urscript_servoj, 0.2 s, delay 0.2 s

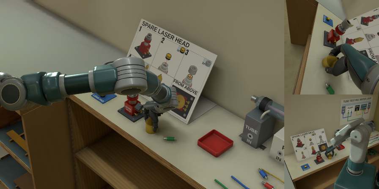R joints -34 108 -16 83 -2 32 82, 428 -505 32, 0 -1 -100, 83 56 0, 42, tips 16 18 125, 25 75 126, 6 74 125, -10 43 56, -22 42 51. Torso joints 730. Base. Camera -966 -790 1222, 78 18 -59, 24 -97 1
servoj([-0.5885, 1.8831, -0.2763, 1.4571, -0.0393, 0.5586, 1.4317])
rq_move(143)
set_thumb([0.016, 0.018, 0.125])
set_index([0.025, 0.075, 0.126])
set_middle([0.006, 0.074, 0.125])
set_ring([-0.010, 0.043, 0.056])
set_little([-0.022, 0.042, 0.051])
set_torso([0.730])
set_base([0.000, 0.000, 0.0000])

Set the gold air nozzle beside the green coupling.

servoj([-0.5980, 1.8796, -0.2670, 1.4508, -0.0449, 0.5701, 1.4250])
rq_move(105)
set_thumb([0.016, 0.010, 0.125])
set_index([0.024, 0.084, 0.126])
set_middle([0.006, 0.082, 0.125])
set_ring([-0.010, 0.042, 0.059])
set_little([-0.022, 0.041, 0.053])
set_base([0.000, 0.000, 0.0003])
